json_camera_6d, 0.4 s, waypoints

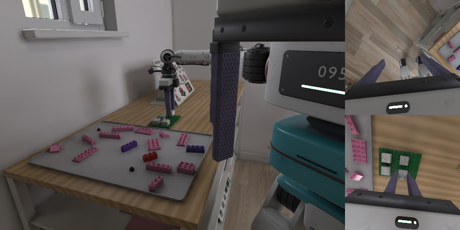R -10 -19 1044, 4 94 34, 36 -33 87, 30. L 92 59 190, 3 94 34, -48 -28 83, 128. Base. Camera 386, -3 -94 -34
{"right": {"position": [-0.010, -0.019, 1.044], "rotation": [-0.930, -0.087, 0.356, 0.364, -0.334, 0.870], "gripper": 0.030}, "left": {"position": [0.092, 0.059, 0.190], "rotation": [-0.876, 0.190, -0.443, -0.481, -0.282, 0.830], "gripper": 0.128}, "base": [0.000, 0.000, 0.000]}

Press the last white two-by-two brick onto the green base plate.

{"right": {"position": [-0.010, -0.005, 1.048], "rotation": [-0.931, -0.088, 0.355, 0.364, -0.334, 0.870], "gripper": 0.001}, "left": {"position": [0.092, 0.059, 0.190], "rotation": [-0.876, 0.190, -0.443, -0.481, -0.282, 0.830], "gripper": 0.128}, "base": [0.000, 0.000, 0.000]}
